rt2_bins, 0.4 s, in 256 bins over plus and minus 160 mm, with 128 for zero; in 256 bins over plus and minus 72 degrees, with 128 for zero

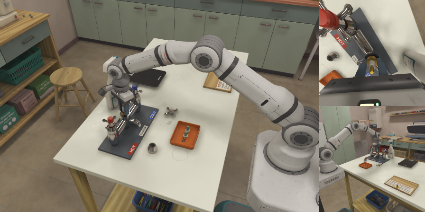R 750 -14 117, 0 0 -100, 88 -47 0, 30. Base. Camera 279 728 900, 28 -70 -66, -93 -36 -1

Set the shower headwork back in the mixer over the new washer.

0 128 128 128 129 128 71 208 128 128 128
